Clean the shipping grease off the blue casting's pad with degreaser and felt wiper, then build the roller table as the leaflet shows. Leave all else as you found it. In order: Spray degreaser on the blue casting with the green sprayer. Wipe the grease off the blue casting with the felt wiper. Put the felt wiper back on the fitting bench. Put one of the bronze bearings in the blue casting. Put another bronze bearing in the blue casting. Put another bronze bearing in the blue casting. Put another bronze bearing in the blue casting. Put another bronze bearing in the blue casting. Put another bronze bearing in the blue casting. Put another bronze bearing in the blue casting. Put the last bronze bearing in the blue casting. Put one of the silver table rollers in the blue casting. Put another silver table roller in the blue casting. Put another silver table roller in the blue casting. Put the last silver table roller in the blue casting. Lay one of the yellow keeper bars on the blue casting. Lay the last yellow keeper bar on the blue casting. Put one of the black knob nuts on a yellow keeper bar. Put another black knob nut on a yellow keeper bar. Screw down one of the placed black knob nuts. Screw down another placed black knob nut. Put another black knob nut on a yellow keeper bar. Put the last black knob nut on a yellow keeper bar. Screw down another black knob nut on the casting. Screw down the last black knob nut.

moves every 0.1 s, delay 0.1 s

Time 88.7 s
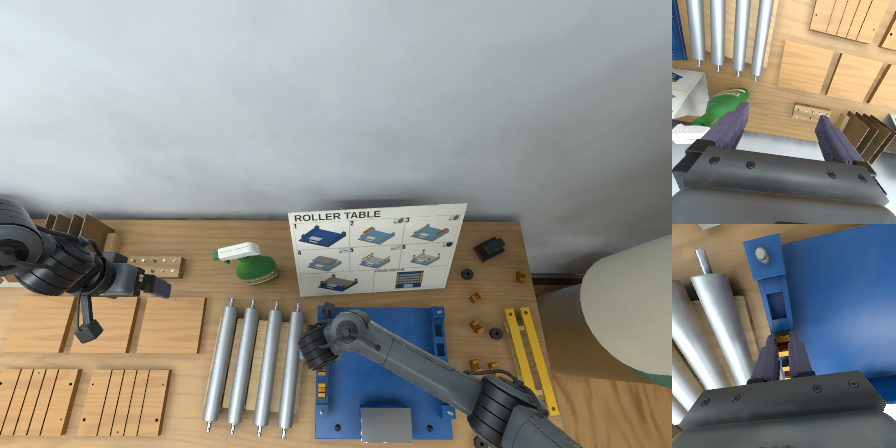C568 R491729252500600500600500500018e567647227 L402664278500600500400500499094e357581224 E500569

R501499500
hold
hold
hold
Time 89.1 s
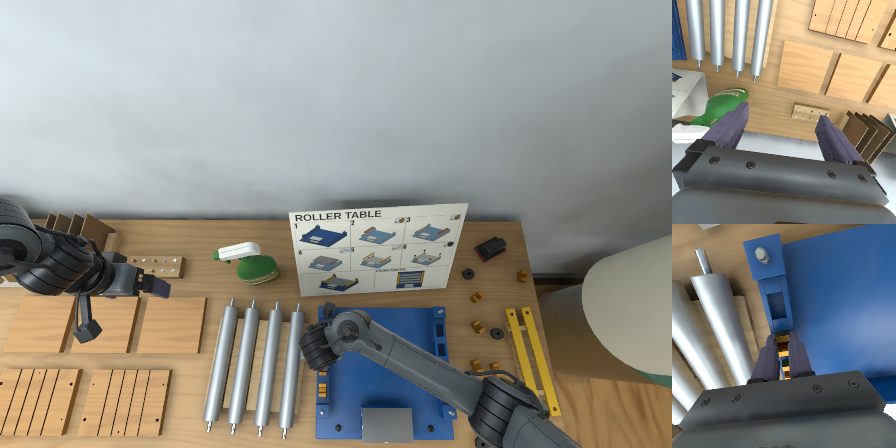C568 R491728252500600500600500500018e567647227 L402664278500600500400500499094e357580224 E500569

R501499500500500499519
hold
hold
hold
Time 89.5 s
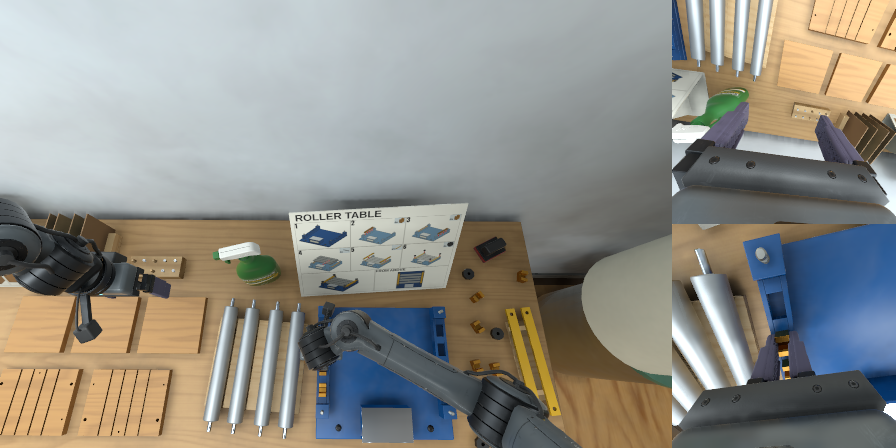C568 R491728252500600500600500500018e567647227 L402664278500600500400500499094e357581224 E500569

hold
hold
R499499499
R499493499
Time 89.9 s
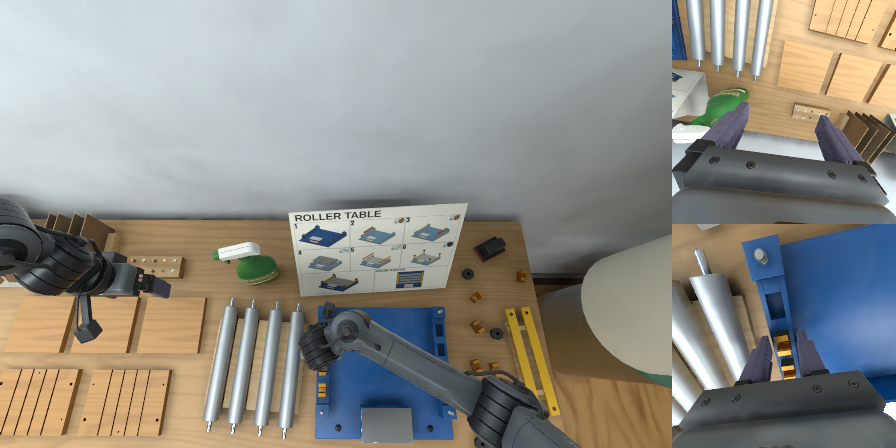C568 R491728252501600500600499500037e567647226 L402664278500600500400500499094e357581224 E500569

R501484500
R511476504
R524474508500502500504
R534483510500508500500e507504464
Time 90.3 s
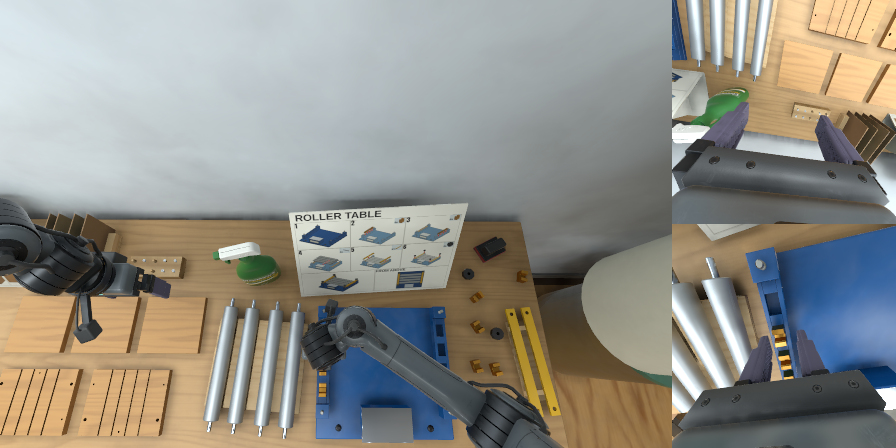C568 R496718253500600500600500499037e567648218 L402664278500600500400500499094e357581224 E500569

R540493512500513500500e512502467
R546499513500514499500e515500474
R548500516500514499500e515498476
R549500516500513500500e513497479
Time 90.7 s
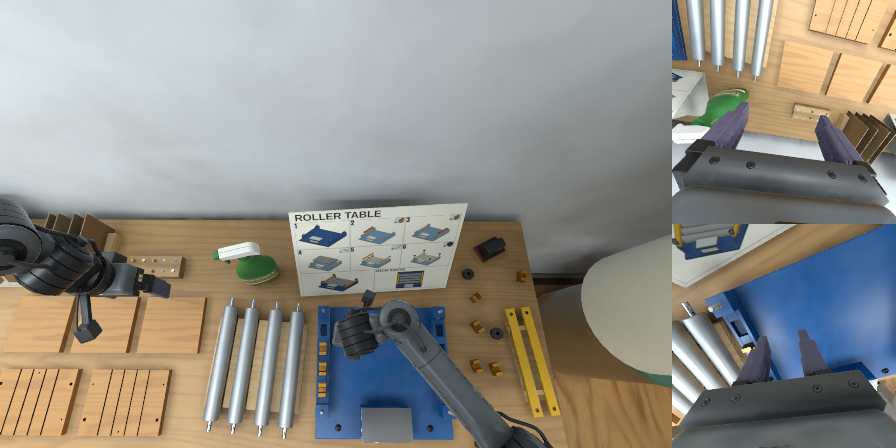C568 R513717258500600500598500481041e571649207 L402664278500600500400500499094e357580224 E500569

R550500515500513500500e510498483
R550500516500512500500e505499482
R549500516500512500500e500499484
R549500516500513499500e495500487
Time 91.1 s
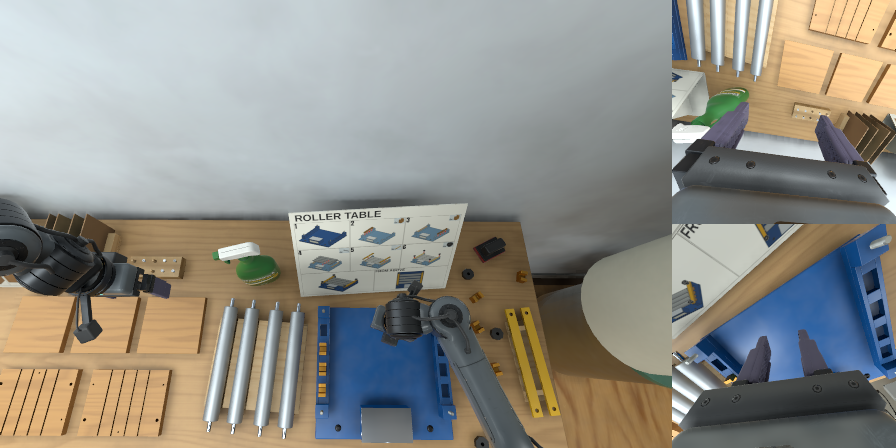C568 R538717266499600500592500460041e575648197 L402664277500600500400500499094e357581224 E500569

R549500516500513499500e492500492
R549500516500512500500e490501496
R550500516500512500500e491502502
R550499516500513499500e494503508
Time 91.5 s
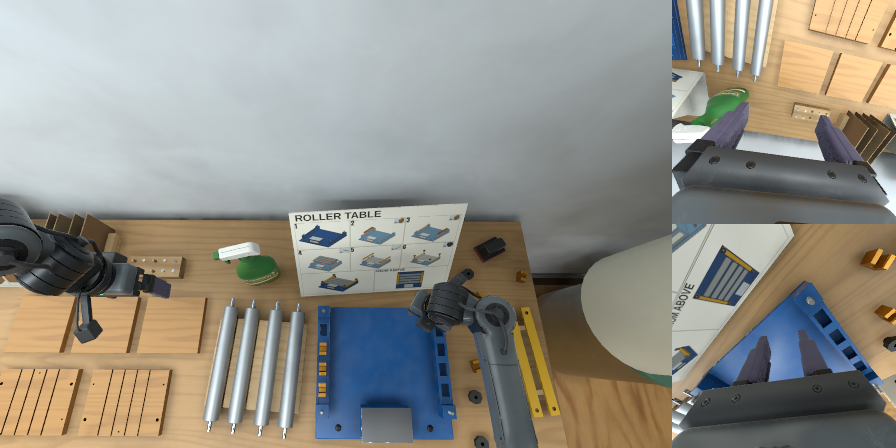C568 R557717272499600499584500445041e571648195 L402664278500600500400500499094e357581224 E500569

R549499516501513499500e494502511
R549500516500512499500e498502515
R549500515500512499500
R547499516500514499500
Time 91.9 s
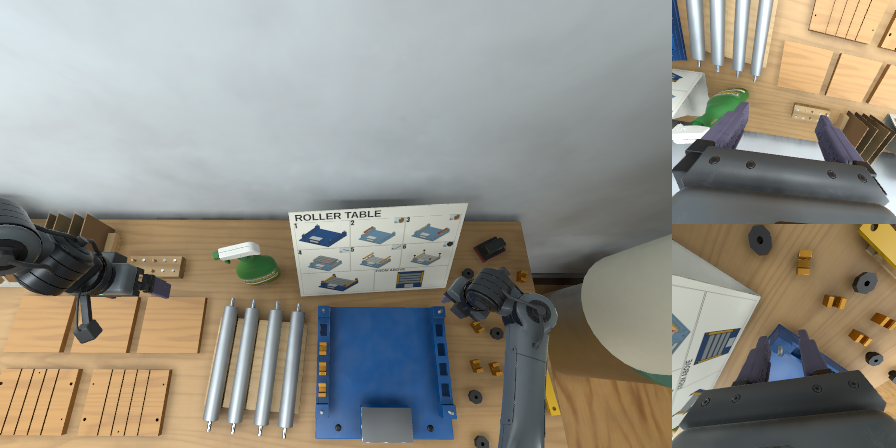C568 R581717280500600500570500429041e569649202 L402664278500600500400500499094e357580224 E500569

R544502515500515500500
R538509513500511500500
R533516510500505499500
R520518505501502499500
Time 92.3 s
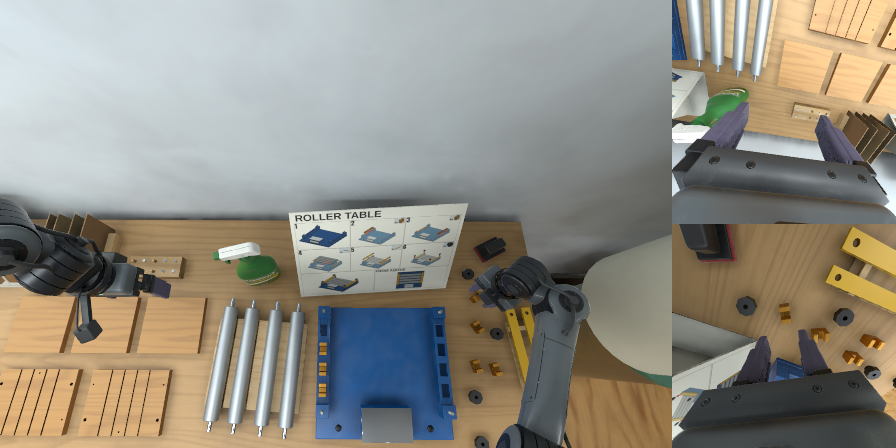C568 R597720286500600499558500419041e575648208 L402664278500600500400500499094e357581224 E500569

R506517502
R499511500
R499503500500500500500
hold
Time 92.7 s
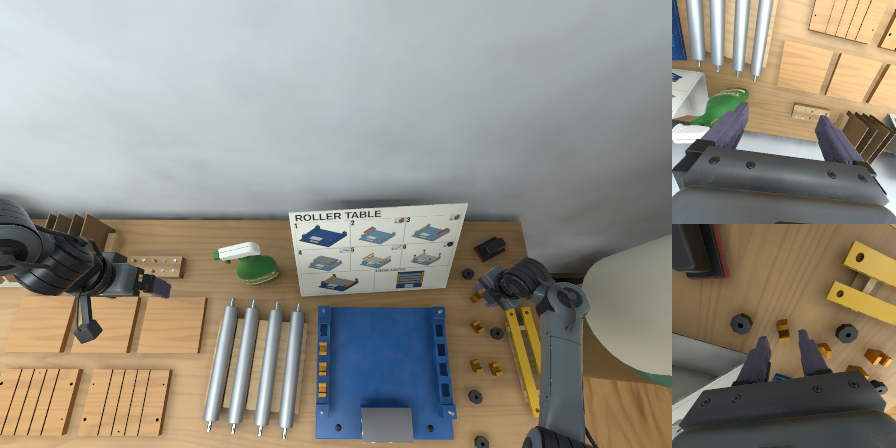C568 R600726287500600500557500418041e584646208 L402664278500600500400500499094e357581224 E500569

hold
hold
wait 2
R500504500
R499509500
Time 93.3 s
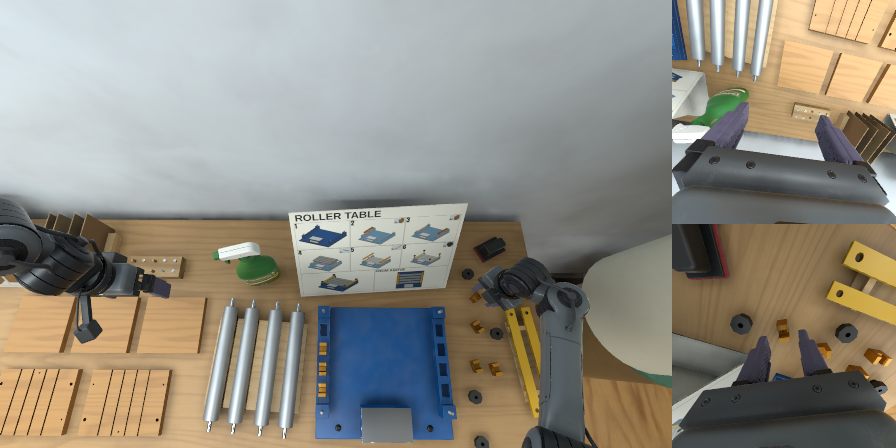C568 R600726287500600500557500418041e584646208 L402664278500600500400500499094e357581224 E500569

R499516500500501500500
R499520500
R499517500
R499511500501500500468
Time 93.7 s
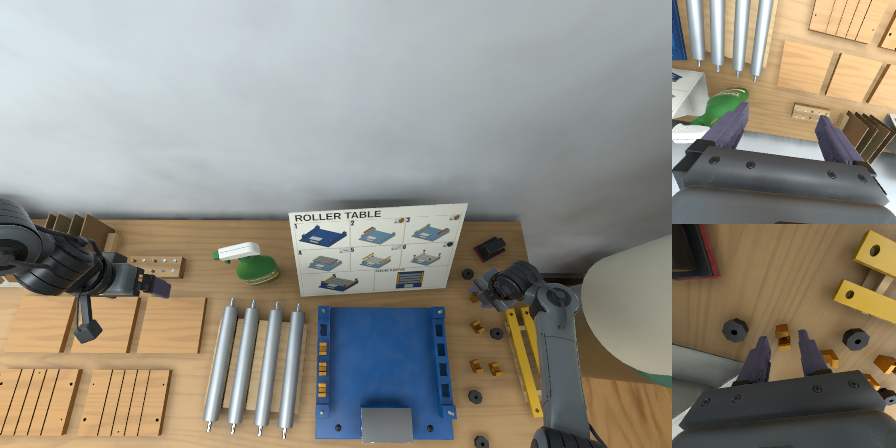C568 R600734286500600500556500417041e588645209 L402664278500600500400500499094e357581224 E500569

R500506500
hold
hold
R500500501
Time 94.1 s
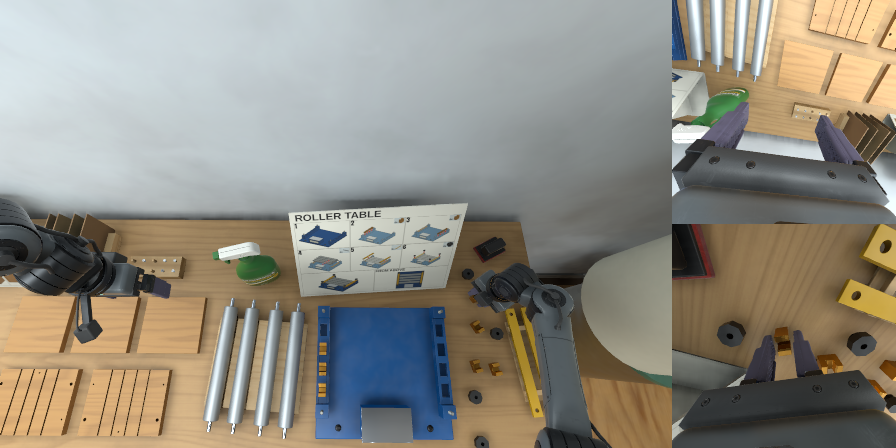C568 R600735286500600500556500417021e588645209 L402664278500600500400500499094e357581224 E500569

hold
hold
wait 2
R500492500e494502498
R500482500
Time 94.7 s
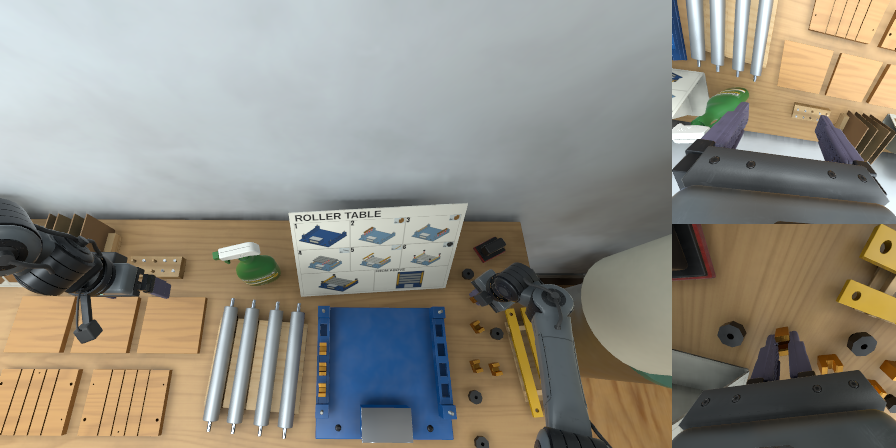C568 R600735287500600500556500417018e587645209 L402664278500600500400500499094e357581224 E500569

R498468500
R495457499
R486460497499502500500
R477471495499506500500
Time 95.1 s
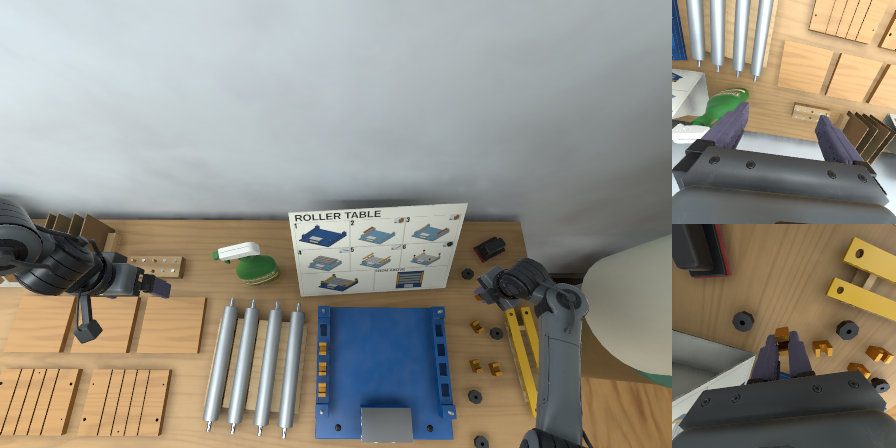C568 R598720286500600501556501417018e576648208 L402664278500600500400500499094e357581224 E500569

R477484495500511500500
R481493496500516500500
R481497496499518500500
R475498495500518500500
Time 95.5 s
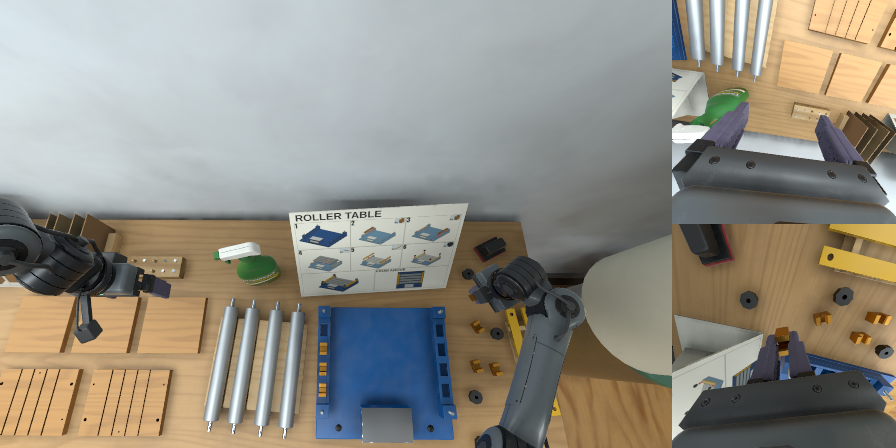C568 R590714284500600501542501409018e566649207 L402664278500600500400500499094e357581224 E500569

R470499494500518500500
R470500493500518501500
R469500494500518501500
R468500494500518500500
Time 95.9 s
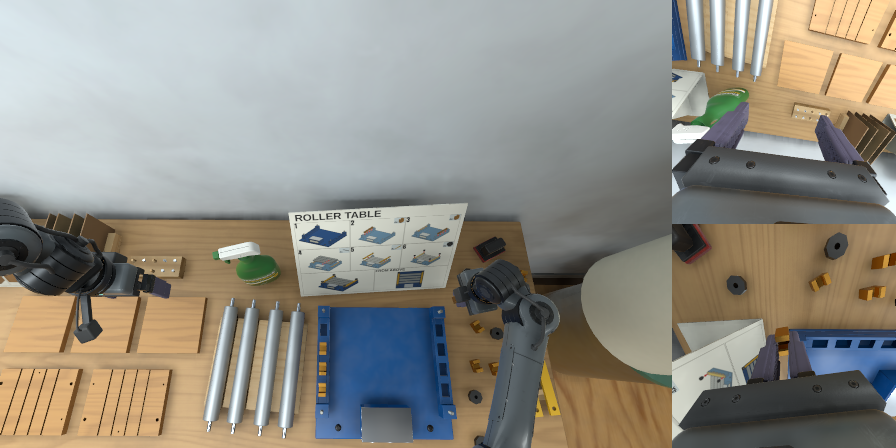C568 R576713281500600500512500401018e560649199 L402664278500600500400500499094e357581224 E500569

R468500494500518500500
R469500493500518500500
R469500494500518500500
R469500493500518500500
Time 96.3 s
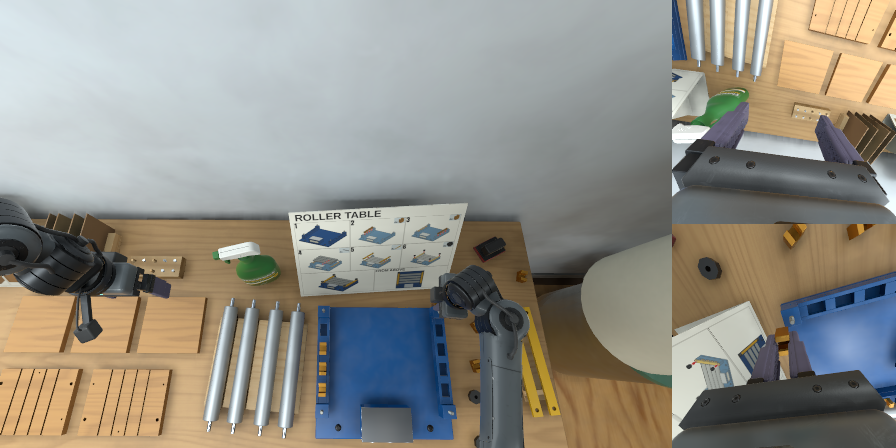C568 R564713279500600500487500401018e561649193 L402664278500600500400500499094e357581224 E500569

R469500493500518501500
R468500494500518501500
R468500494500518500500
R469500494500518500500
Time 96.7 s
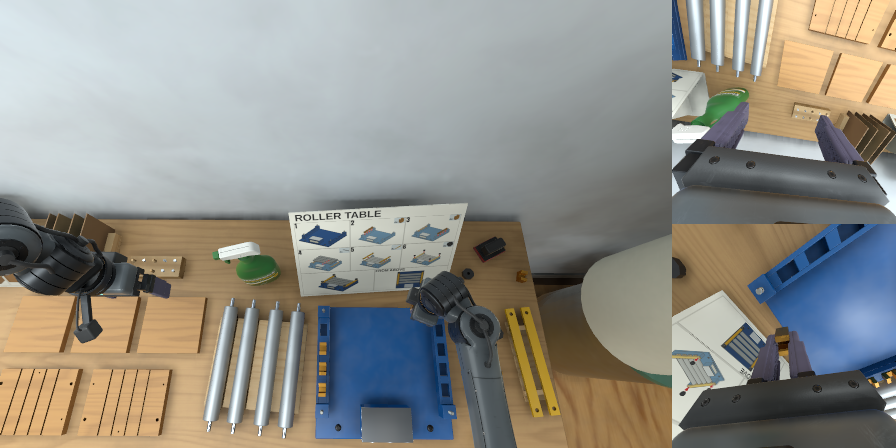C568 R548713276500600500457500410018e564648189 L402664278500600500400500499094e357581224 E500569

R469500493500518500500
R468499493500518500500
R469499494500518500500
R469500494500518501500
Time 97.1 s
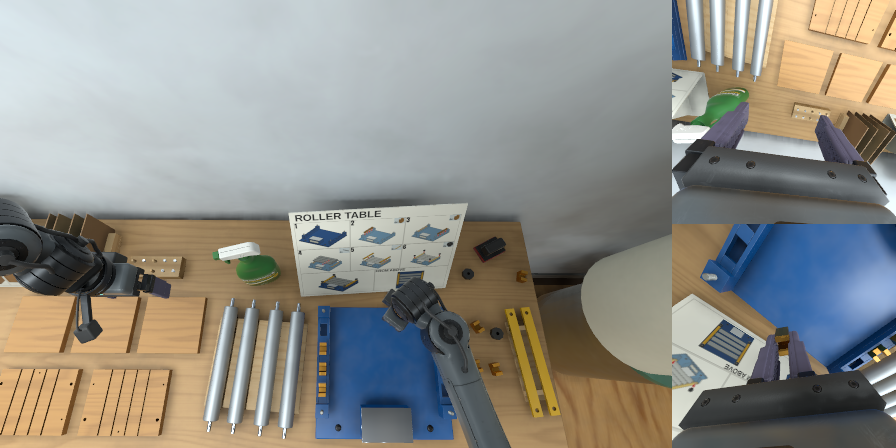C568 R536713273501600500436500423018e567648190 L402664278500600500400500499094e357581224 E500569

R468500494500518501500
R468499494500517500500
R469500494500517500500
R469500493500518500500
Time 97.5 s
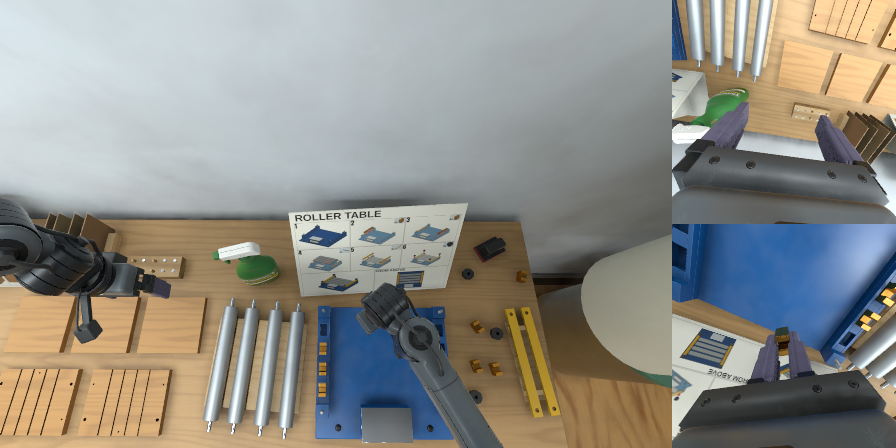C568 R522713270500600500418500443018e569648194 L402664278500600500400500499094e357581224 E500569

R468500493500518500500
R469499494500518500500
R472499494500518501500
R476500494500518501500
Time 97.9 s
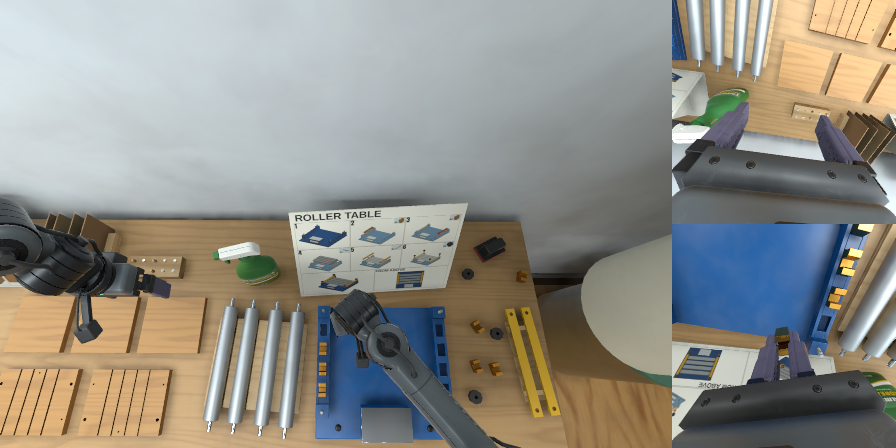C568 R508713267501600500405501468018e567649200 L402664278500600500400500499094e357581224 E500569

R480501496500518500500
R482503497500517500500
R479511496500512500500
R476520495500505500500
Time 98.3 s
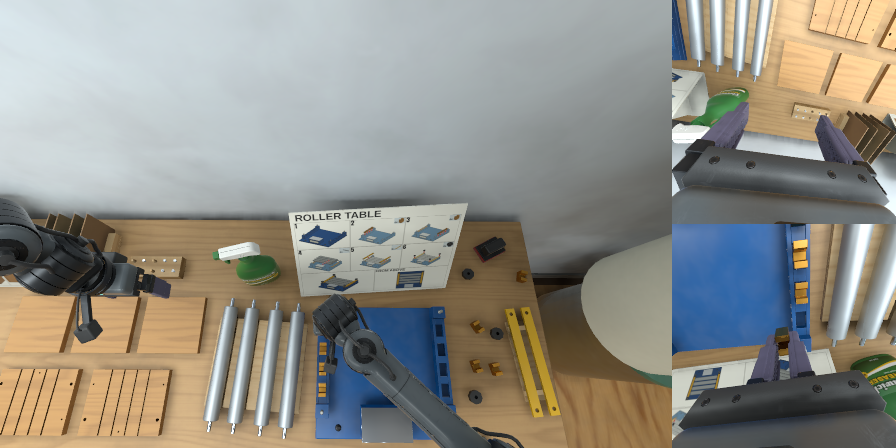C568 R498714265500600500400500495018e564649203 L402664278500600500400500499094e357581224 E500569

R483521497
R494518499
R500511499
hold
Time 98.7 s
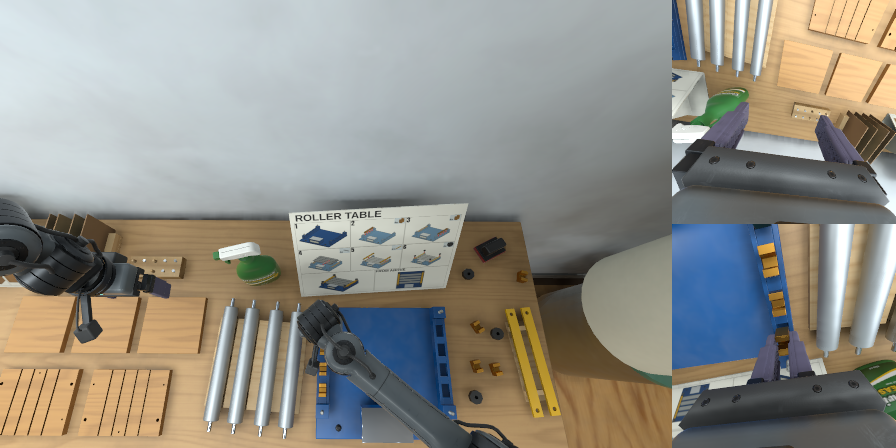C568 R492723263501600500400501499018e558649206 L402664278500600500400500499094e357581224 E500569

hold
R501499500500501500500
hold
hold
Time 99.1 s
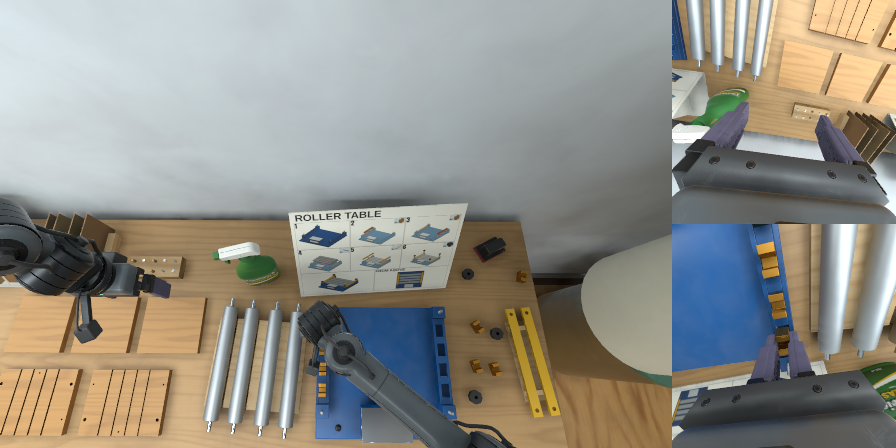C568 R491723263500600500400500500018e558649206 L402664278500600500400500499094e357581224 E500569

hold
R500501501
R500503502
R500505502
R500506500
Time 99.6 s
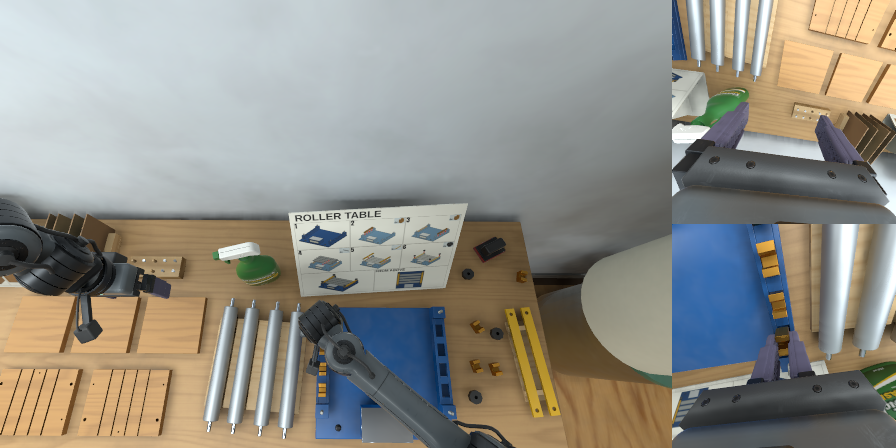C568 R492724264500600500400500500018e558649206 L402664278500600500400500499094e357581224 E500569

R500507500
R500508500
R500510500
R501512500
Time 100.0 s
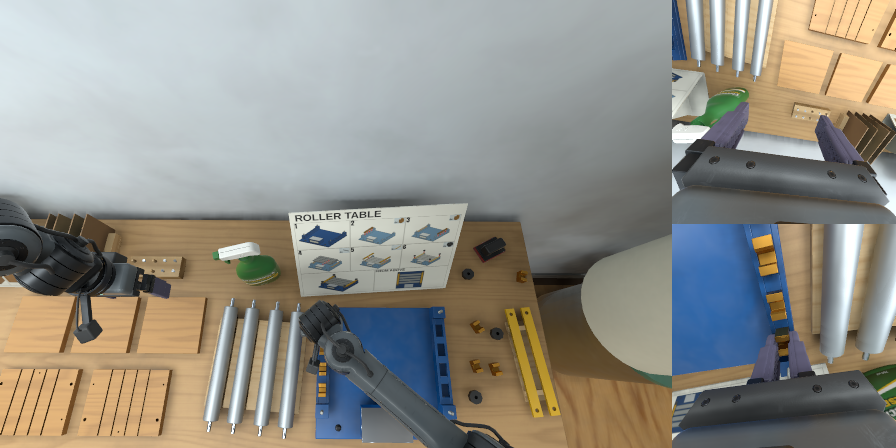C568 R491727264500600500400500500018e557649206 L402664278500600500400500499094e357581224 E500569

R501513500
R501515499
R501515499
R501513499
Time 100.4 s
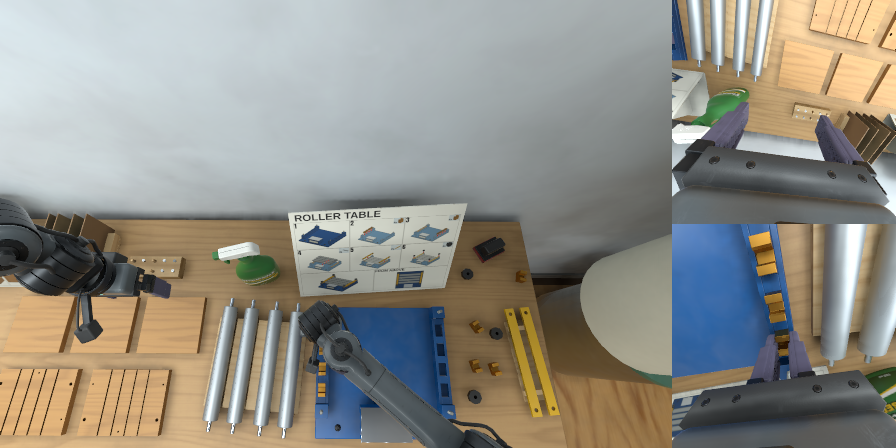C568 R491729264500600500400500500018e556649206 L402664278500600500400500499094e357581224 E500569

R501507499
R501501499
R501499499
hold
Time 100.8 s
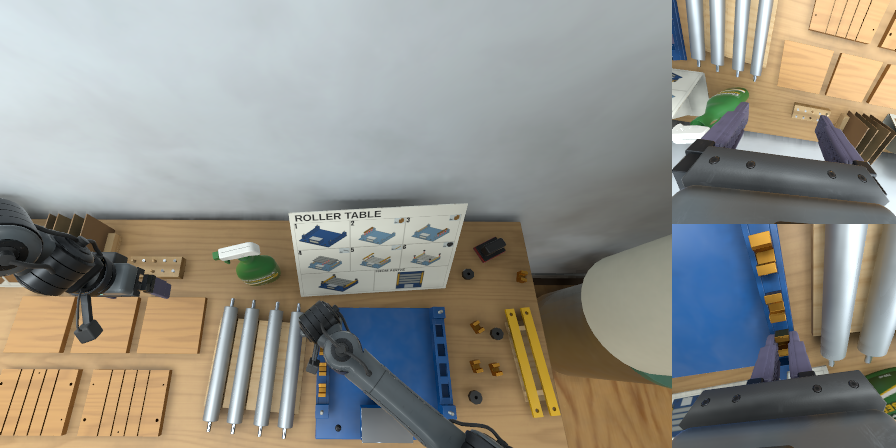C568 R491728264500600500400500500018e556649206 L402664278500600500400500499094e357581224 E500569

hold
hold
R500500500
hold
hold
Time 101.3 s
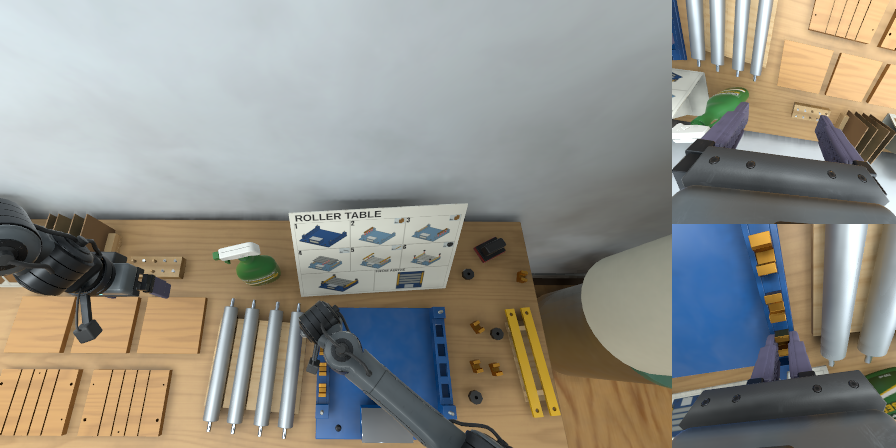C568 R491728264500600500400500500018e556649206 L402664278500600500400500499094e357581224 E500569

hold
R501500499500500500519
hold
hold
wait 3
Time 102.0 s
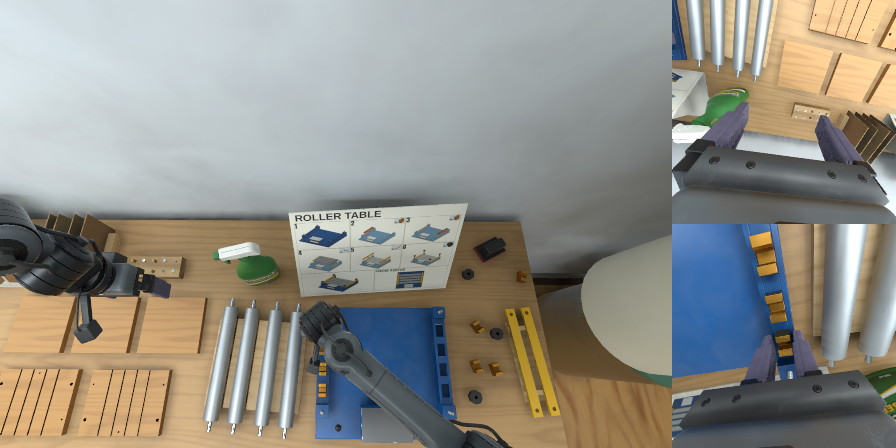C568 R491729264500600500400500500037e557649206 L402664278500600500400500499094e357581224 E500569

R499500501
R500494501
R501485500
R505473500
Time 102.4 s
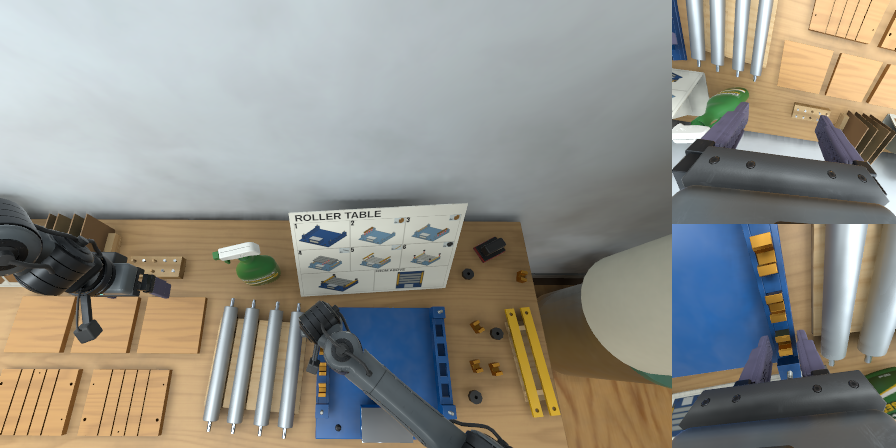C568 R491726264500600500400500500037e558649206 L402664278500600500400500499094e357581224 E500569

R509464501
R520469504506501500500
R531481507513502500500
R541488508516502501500
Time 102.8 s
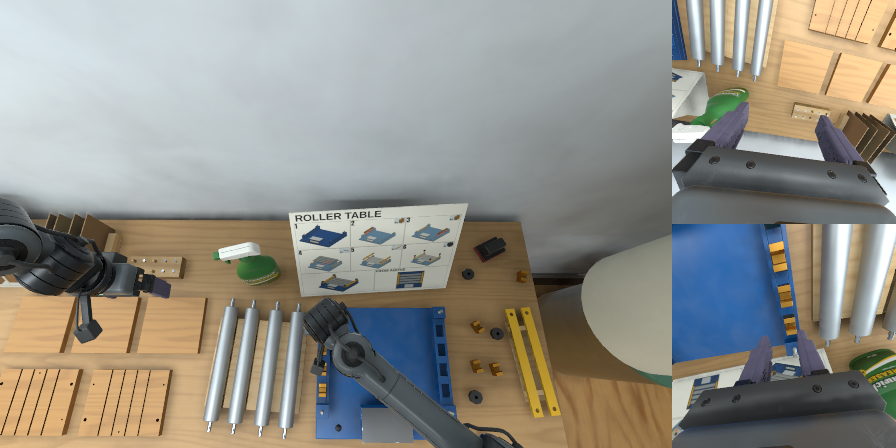C568 R496714265500600504400500501037e565649205 L402664278500600500400500499094e357581224 E500569

R545489509517501501500
R547489509517502501500
R548488510517502501500
R548488510517501500500
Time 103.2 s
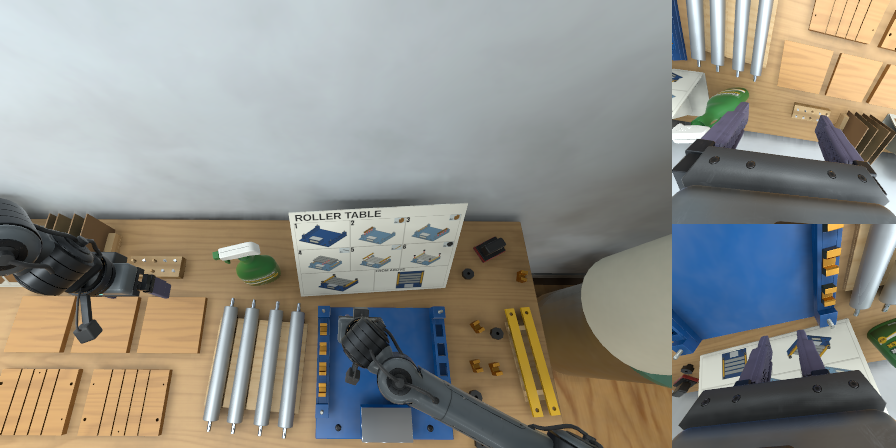C568 R518708269499595532400497504037e600640211 L402664278500600500400500499094e357581224 E500569

R548488509517502500500
R547489508517502501500
R546490505517502501500
R544494499507501500500e531472498
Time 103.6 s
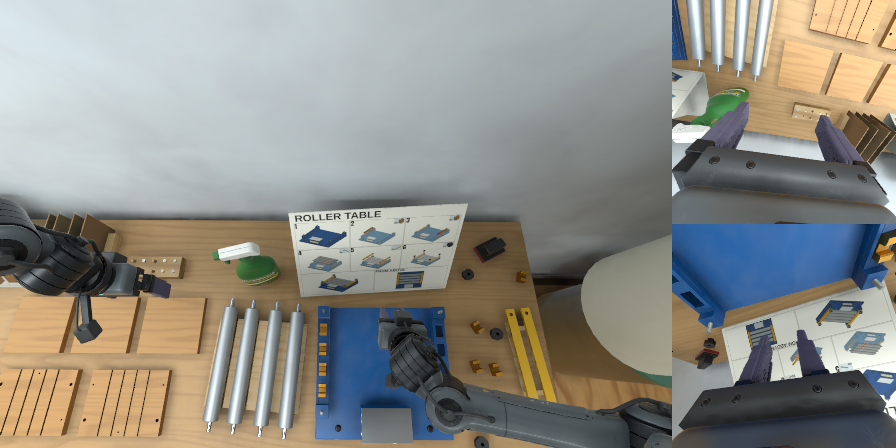C568 R539703273499583556400495505037e617627219 L402664278500600500400500499094e357581224 E500569

R542497494495499499500e539460496
R541499493489498499500e539454493
R539501489487497500500e533454493
R538502486487497500500
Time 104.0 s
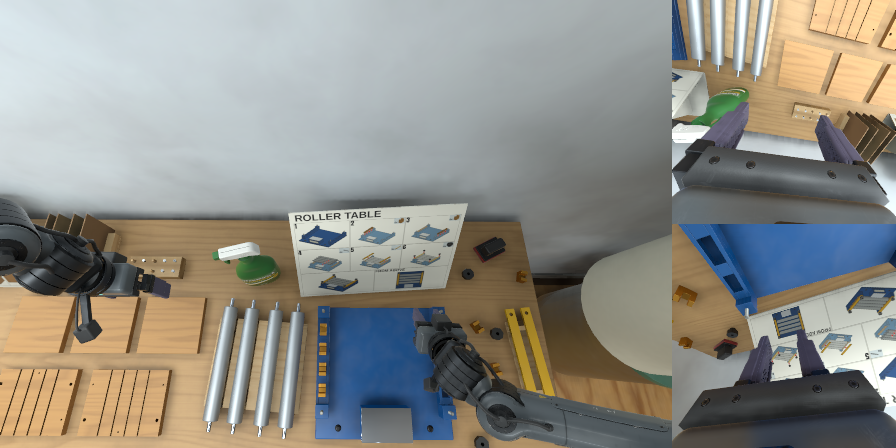C568 R557702270498586550400496504037e633608217 L402664278500600500400500499094e357581224 E500569

R542502485485497499500
R546503483483497499500
R547501486482498499500
R544500491482498499500
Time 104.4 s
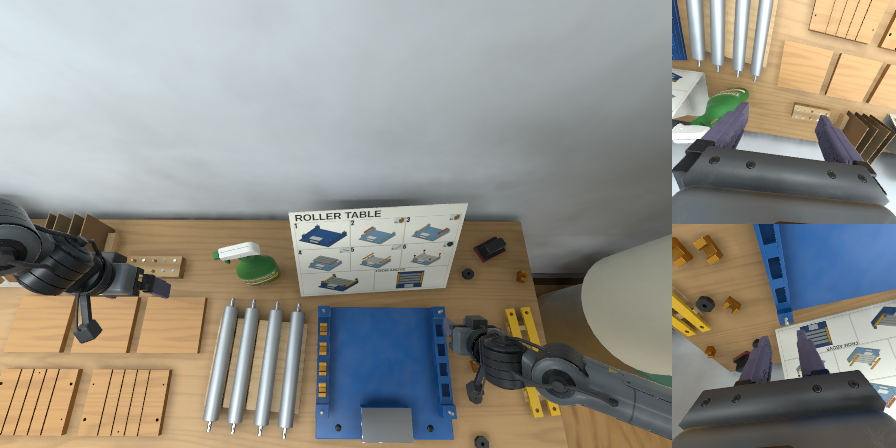C568 R576702264497595530400497500037e641593216 L402664278500600500400500499094e357580224 E500569

R542498500483499499500
R540495507484500498500
R531495509487500498500
R519497508491500499500
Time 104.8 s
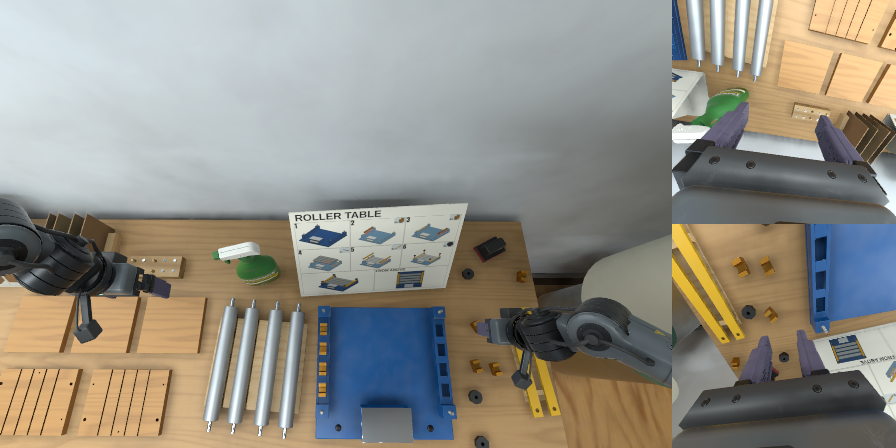C568 R592701264498600509400498500037e642589219 L402664278500600500400500499094e357580224 E500569

R509499504495500499500
hold
hold
hold
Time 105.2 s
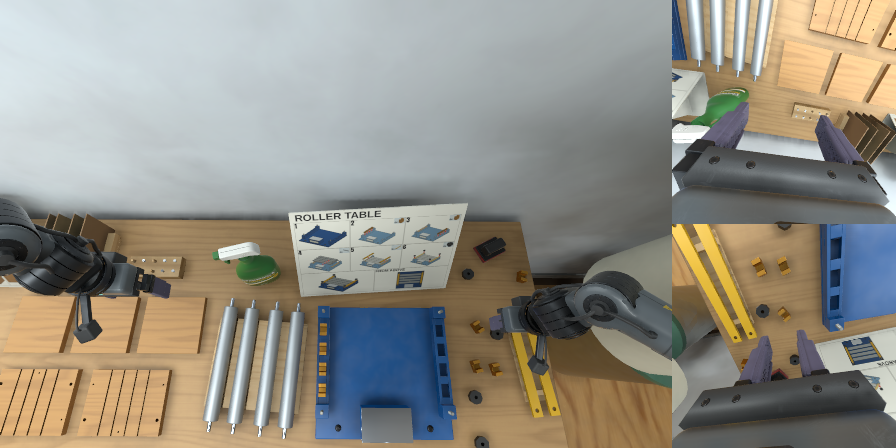C568 R597700266500600500400500500037e641589221 L402664278500600500400500499094e357581224 E500569

hold
hold
R500505500500498500504
R501511500500494500500
R500520500500489500500
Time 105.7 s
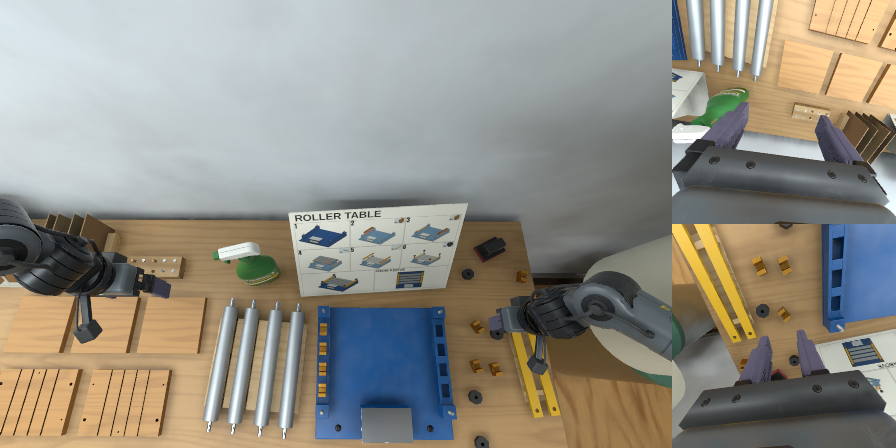C568 R597702266500600500400500495037e641591221 L402664278500600500400500499094e357581224 E500569

R500527500500485500500
R500530499500483500500
R501531499500482500500
R501531500500482500500e492515507
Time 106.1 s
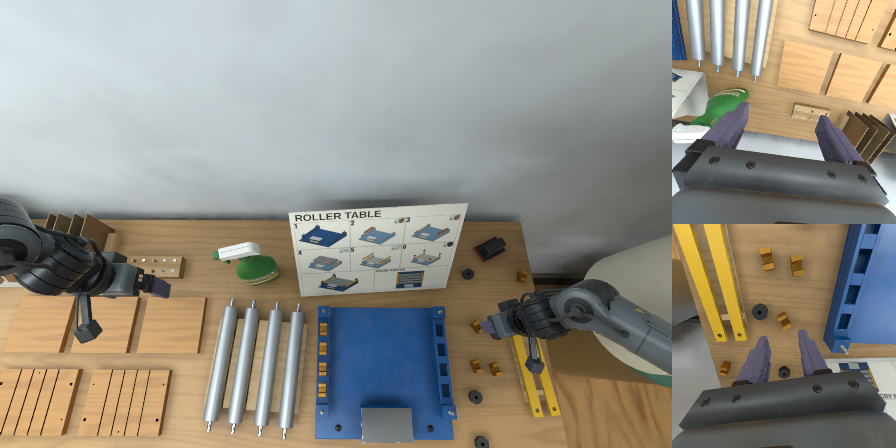C568 R598713266500600500403500474041e638596222 L402664278500600500400500499094e357581224 E500569

R501529500500484500500e492513508
R501521500501488500500
R500513499500492500500
R500506499500496499500
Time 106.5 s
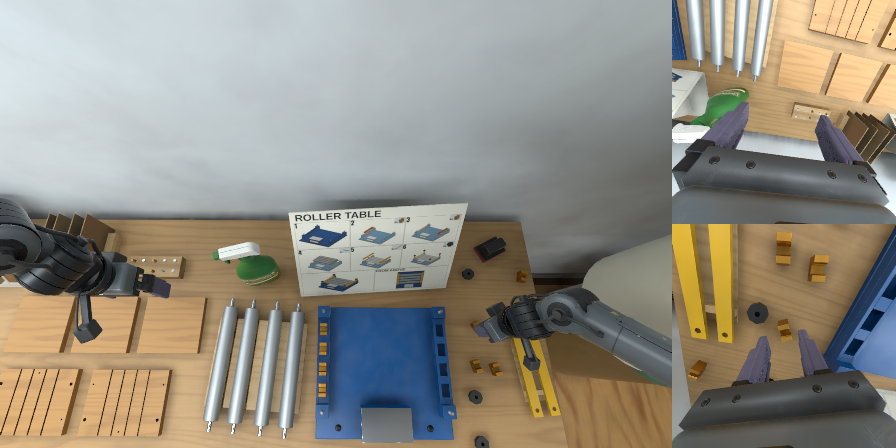C568 R598725265500600500411500454041e635602225 L402664278500600500400500499094e357581224 E500569

R500502501
R500500500500500500500
hold
hold
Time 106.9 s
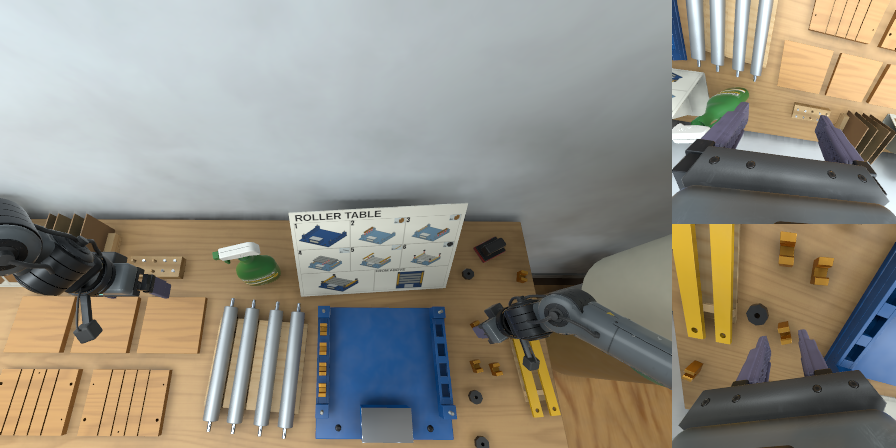C568 R598726265500600500412500452041e634603226 L402664278500600500400500499094e357581224 E500569

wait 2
R500504501
R499509502500499500500
R498516503
R498520503501499500500
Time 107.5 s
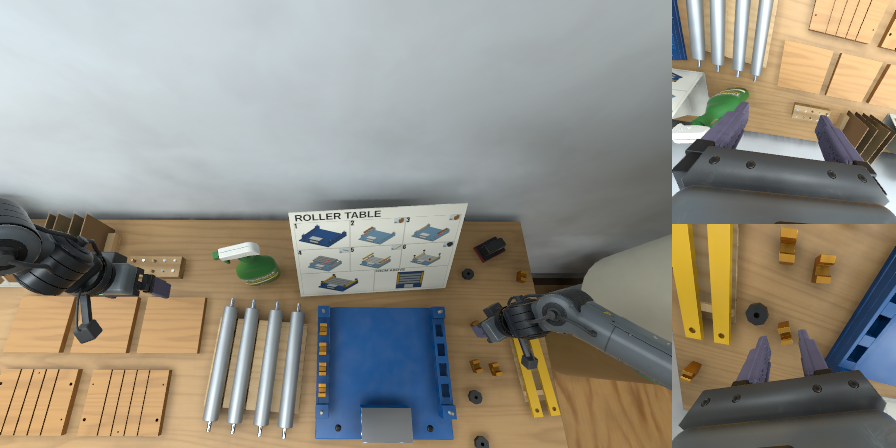C568 R597728266500600500413500451041e632606227 L402664278500600500400500499094e357581224 E500569

R499517501
R500511500500500500468
R500506500
hold
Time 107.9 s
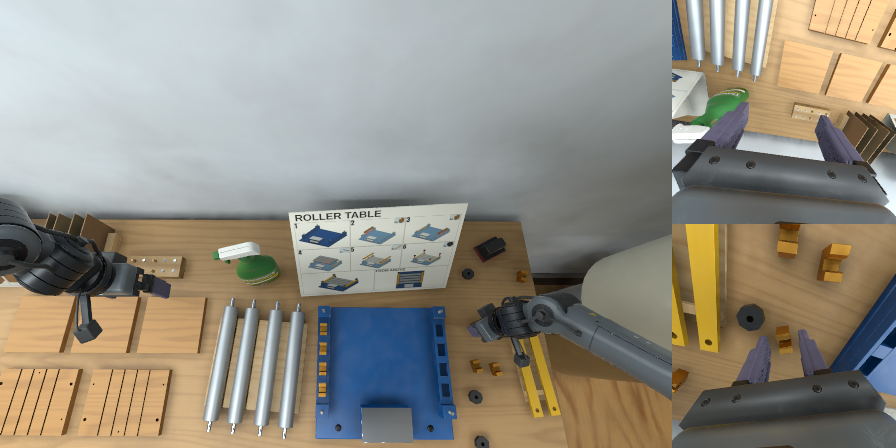C568 R597735267500600500413500451041e630610227 L402664278500600500400500499094e357581224 E500569

R500501500
hold
hold
hold
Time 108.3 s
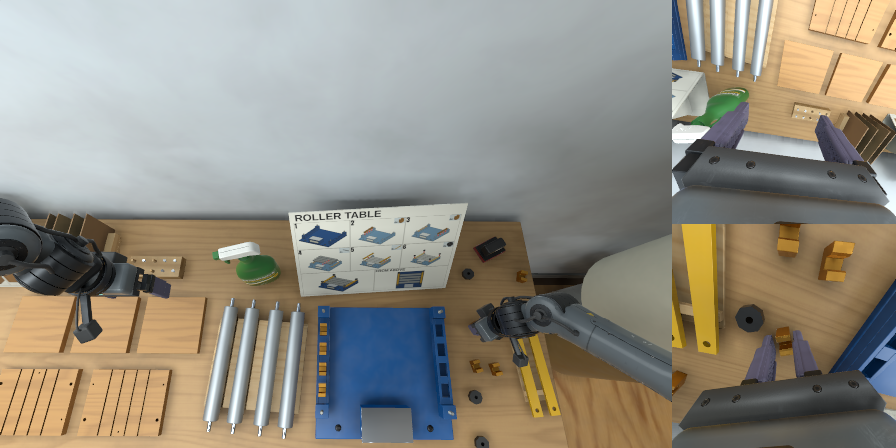C568 R597735267500600500413500451018e630610227 L402664278500600500400500499094e357581224 E500569

hold
hold
R500491500
R499482498
R493475490500503500500
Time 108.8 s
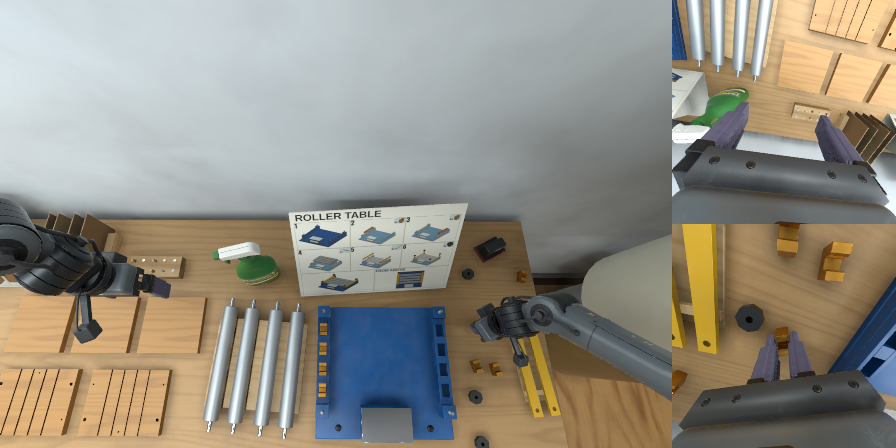C568 R597733267500600500413500451018e632607226 L402664278500600500400500499094e357580224 E500569

R486474479500506500500
R478479469500511500500
R474485463500516500500
R471489459500517501500
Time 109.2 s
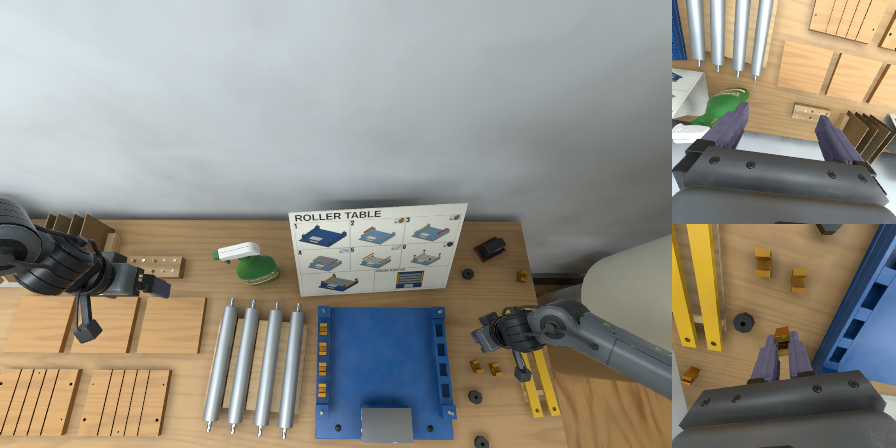C568 R590723256500600501407500462018e636602221 L402664278500600500400500499094e357581224 E500569

R470490457500517501500
R469490458500517500500
R470492459499517500500
R473498463499514500500e497508493
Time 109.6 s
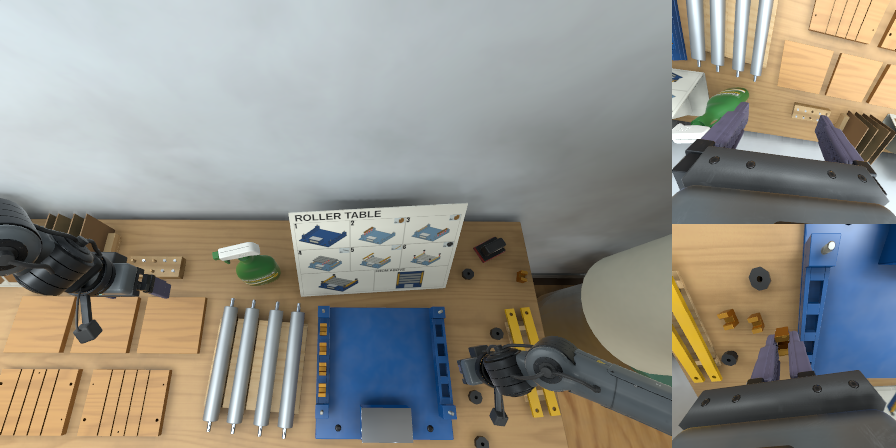C568 R576718238500600501401500488018e636603215 L402664278500600500400500499094e357581224 E500569

R478505470500510500500
R487512483500505500500
R497516494
R500511500
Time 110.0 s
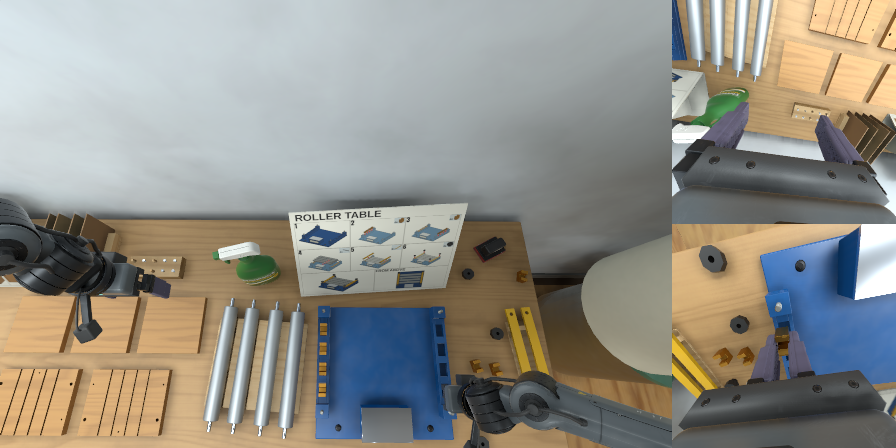C568 R569721227500600500400500501018e634607213 L402664277500600500400500499094e357581224 E500569

hold
hold
R501500500
hold
hold
